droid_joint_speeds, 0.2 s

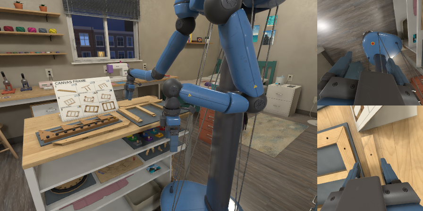R joints 52 32 61 12 -91 -78, 454 -619 81, 19 10 -98, 44 -90 -1, 57. L joints -4 -32 138 0 -107 4, 236 205 115, 0 0 -100, 0 -100 0, 94. Torso joints 747. Base. Camera 357 799 472, -11 -94 -31, -99 12 -1

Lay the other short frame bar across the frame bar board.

[0.05, 0.11, -0.17, 0.02, 0.01, -0.30, 0.40, 0.00, 0.00, 0.00, 0.00, 0.00, 0.00, 0.00, 0.000, 0.000, 0.000, 0.00]
